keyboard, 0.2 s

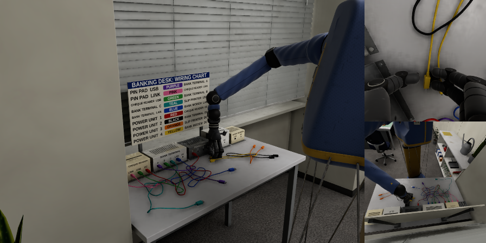R 179 716 1595, 0 99 -17, 33 -16 -93, 23, tips 0 -23 158, 15 23 160, -15 23 160. Camera 721, -1 29 96, 100 2 0

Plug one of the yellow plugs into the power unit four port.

> f2 thumb 0 3 0 index 0 -3 0 middle 0 -2 0
